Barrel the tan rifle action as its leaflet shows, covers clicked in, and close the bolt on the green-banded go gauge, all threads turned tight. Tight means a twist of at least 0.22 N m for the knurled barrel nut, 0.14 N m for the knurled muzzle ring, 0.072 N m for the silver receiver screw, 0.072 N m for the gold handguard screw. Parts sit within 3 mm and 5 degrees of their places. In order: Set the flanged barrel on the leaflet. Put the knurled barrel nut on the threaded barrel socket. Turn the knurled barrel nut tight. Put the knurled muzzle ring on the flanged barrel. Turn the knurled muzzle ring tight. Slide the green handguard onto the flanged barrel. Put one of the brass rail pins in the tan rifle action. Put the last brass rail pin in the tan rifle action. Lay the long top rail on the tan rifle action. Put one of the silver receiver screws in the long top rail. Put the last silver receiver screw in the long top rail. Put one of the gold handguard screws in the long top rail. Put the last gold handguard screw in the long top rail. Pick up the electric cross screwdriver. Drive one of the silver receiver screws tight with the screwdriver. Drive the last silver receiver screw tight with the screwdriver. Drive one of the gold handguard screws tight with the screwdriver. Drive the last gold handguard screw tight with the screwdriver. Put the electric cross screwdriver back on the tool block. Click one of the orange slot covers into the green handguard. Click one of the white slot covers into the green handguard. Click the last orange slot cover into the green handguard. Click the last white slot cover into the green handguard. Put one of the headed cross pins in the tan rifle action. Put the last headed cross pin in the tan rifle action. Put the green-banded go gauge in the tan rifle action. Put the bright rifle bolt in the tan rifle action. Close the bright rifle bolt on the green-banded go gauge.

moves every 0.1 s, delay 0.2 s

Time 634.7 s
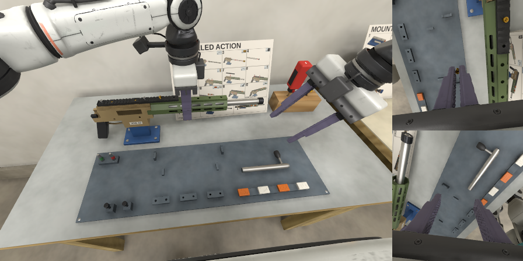C551 R556584319464593513541528413066e633531257 L491586339501600499490501600008e430524295 E494551

L485496530
L490503522
L495507514
L498507508
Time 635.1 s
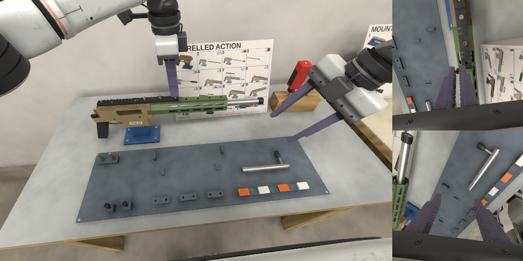C551 R556584319464593513541528413066e633531257 L483581352501600499490501600008e435523295 E494551

L500504503
hold
hold
hold
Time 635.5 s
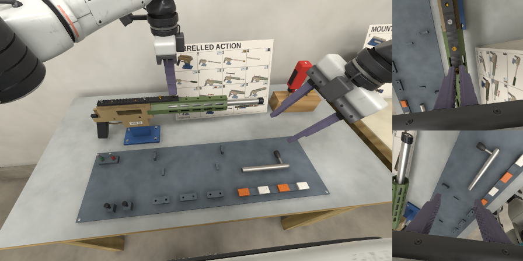C551 R556584319464593513541528413066e633531257 L482584356500600499491501600008e438524296 E494551

L500501500
L501502499501499500500
L501503499
L501505499
L500508500
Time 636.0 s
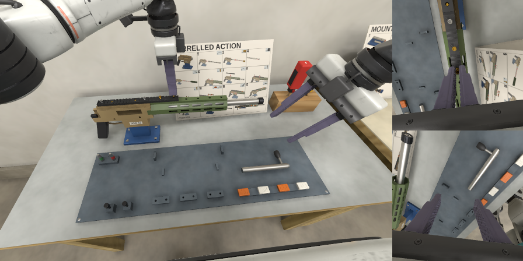C551 R556584319464592513541528413066e633531257 L482584356500600500490500599008e437525296 E494551

L500509501
L500508501
L500506500
hold
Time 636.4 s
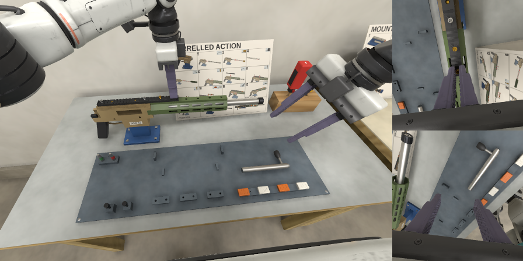C551 R556584319464593513541528413066e633531257 L482587356500600500490500599008e437526296 E494551

hold
R505501506503498497500 L500502500500500500514
R512501514507495494500 L500501500
R521502524513491489500 L499496499
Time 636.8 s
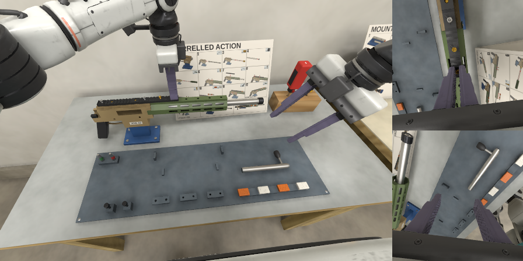C551 R556584319464592513541528413066e633531257 L482589356500600501490499599008e436527296 E494551

R530503533518487484500 L497491498
R537503542523483480500 L491484494500501501500e488489497
R542502548526481478500 L484481489501502501500e475486495
R544501551528480476500 L474482481502503501500e457487490
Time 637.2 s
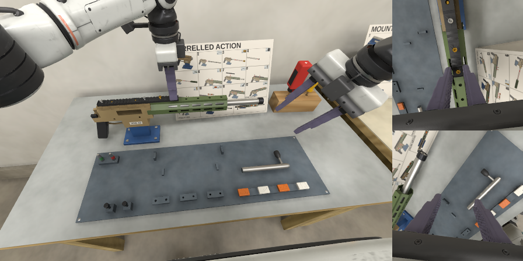C551 R565585329477594526557535425066e633532258 L482587356500600501490499599022e436526296 E494551

R544500552528480475500 L464485474503504501500
R542499551528480476500 L456490468504505501500
R540499550527481477500 L452494465504505501500
R535500548525483480500 L451497463503505501500
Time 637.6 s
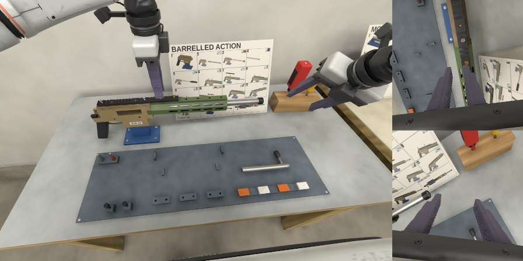C551 R586585354497579562590530467066e635534252 L468579346499600506495494600022e411520289 E494551

R529503545522485482500 L451497463503506501500e446500463
R522505539517488486500 L450497463504506502500e450500458
R514506531511492491500 L450497463504506502500e455505455
R507506521506496495500 L451497464503506502500e459507451
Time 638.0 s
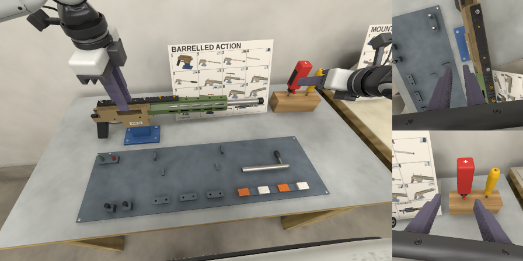C551 R601586374498554584600507497066e635537252 L446577330498599514504486599022e386521273 E494551

R502505513503498498500 L451497464503505502500e463508446
R501503506 L450496463503505502500e467511441
L450496463504506502500e473512436
L450497463504506502500
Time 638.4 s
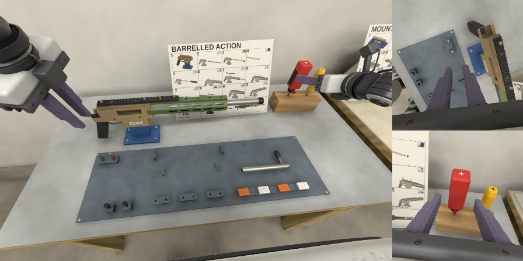C551 R603588382496547588600500504066e633538255 L425575314497598521512480597022e369525249 E494551

L452497464503506501500
L457497468503505501500
L463498474503504502500
L473499481
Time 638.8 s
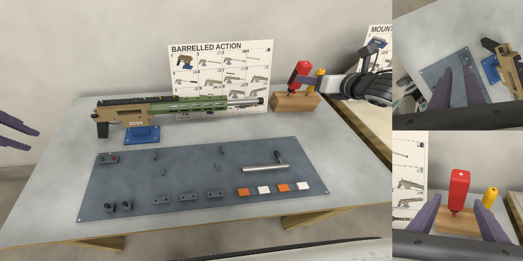C551 R603588383496547588600500504066e634538256 L406574300497596527520474594022e363531226 E494551

L483499488501502501500
L492499494
hold
hold
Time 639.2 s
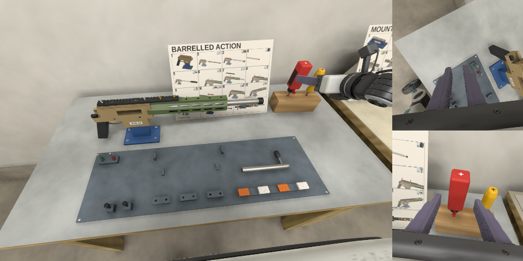C551 R603588383496547588600500504066e634538256 L393574291497595531526470592022e363536207 E494551

hold
hold
R500501504
R499503508
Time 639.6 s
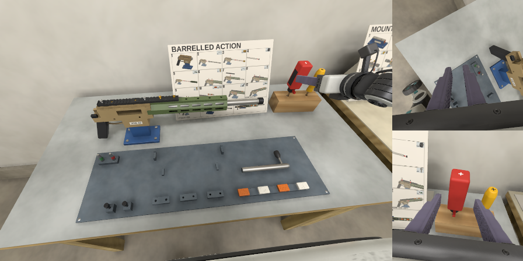C551 R603589382496547588600500504066e633538256 L393573291497595531526471592022e363536207 E494551

R499507512
R498509516501501500500
R499510519
R499511520
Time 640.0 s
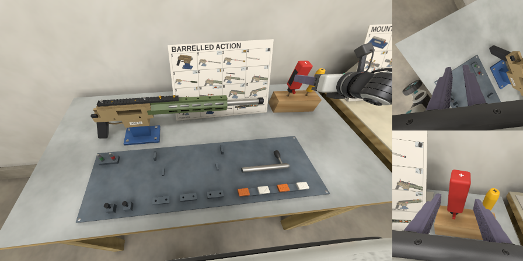C551 R603591387496547588600500504066e632539261 L393573291497595531526471592022e363536207 E494551

R499510518e491501518
R499508515
R499504511
R500504507
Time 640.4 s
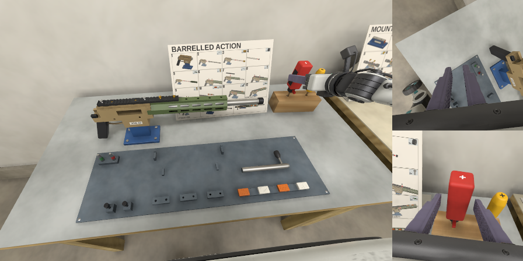C551 R603595394497547588600500503066e628540267 L393573291497595531526471592022e363536207 E494551

R501502503
hold
hold
R500500500500500500460
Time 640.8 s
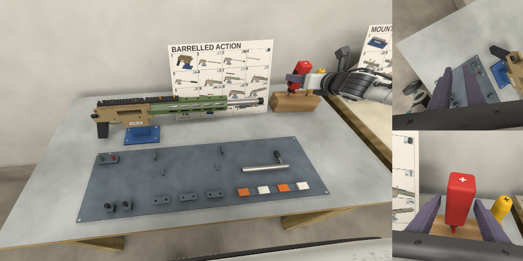C551 R603597398497546589600500503066e627541270 L393574291497595531526471592022e363536207 E494551

R500500500500500500460
R500500500500500500460
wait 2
R500500500500500500460
R500500500500500500490
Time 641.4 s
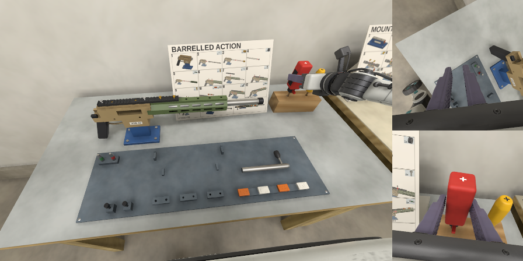C551 R603597398497546589600500503042e627541270 L393574291497595531526471592022e363536207 E494551

R500500500500500500490
R500500500500500500490
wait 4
R500496500
R500492500
R500484500
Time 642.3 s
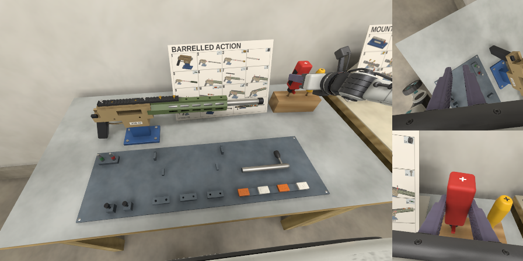C551 R603597398497546589600500503042e627541270 L393574291497595531526471592022e363536207 E494551

R499478500
R499473500
R500470500
R500468500
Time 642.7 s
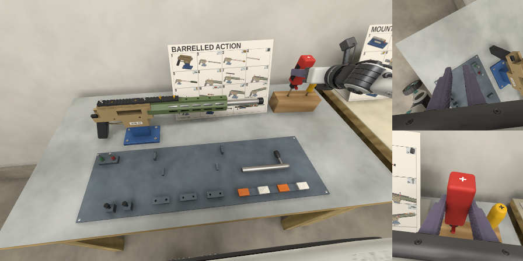C551 R602590398497547588600500503042e627538269 L393573291497595531526471592022e363536207 E494551

R499466499
R494465498501499500500
R486465497501498500500
R474469494500497500500
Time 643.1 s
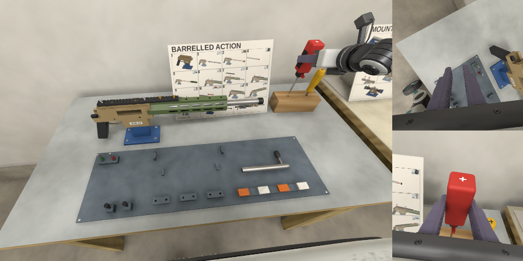C551 R601574397497546589600500504042e628532267 L393573291497595531526471592022e363536207 E494551

R462474491500495500500
R450480488501494500500e496493506
R442486486501493500500e494492509
R438489485500492500500
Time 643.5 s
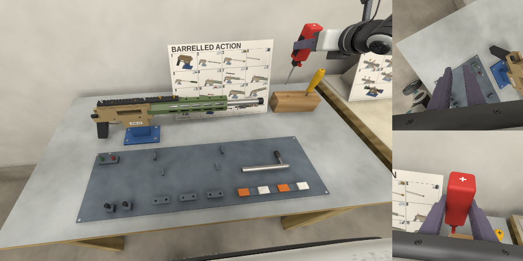C551 R589563394492547588600500509042e628530267 L393573291497595531526471592022e363536207 E494551

R438490485500492501500
R438490485500492501500
R438491484500492500500
R437490484500492500500
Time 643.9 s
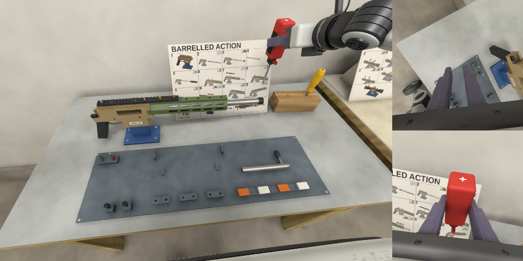C551 R562559388482546587598500520042e625527272 L393573291497595531526471592022e363536207 E494551

R437490484500492500500e479487522
R438490484500492500500
R438490484501492500500
R438490484501492501500
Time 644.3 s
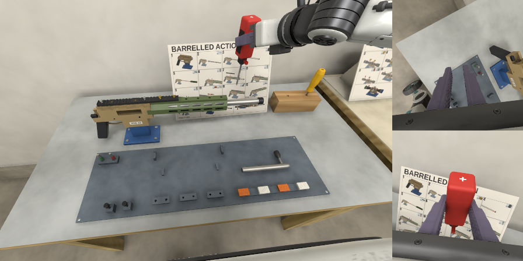C551 R530554380471547583594500533042e614521284 L393573291497595531526471592022e363536207 E494551

R438490484500492501500
R438490484500492500500
R438490484500492500500
R438489484501492500500e459489518
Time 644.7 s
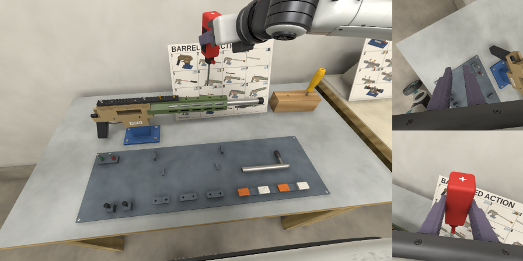C551 R506550374462547580590500543042e604518292 L393573291497595531526471592022e363536207 E494551

R439490484501492500500e458488515
R438490483500492501500
R438490483500492501500
R439490483500492500500
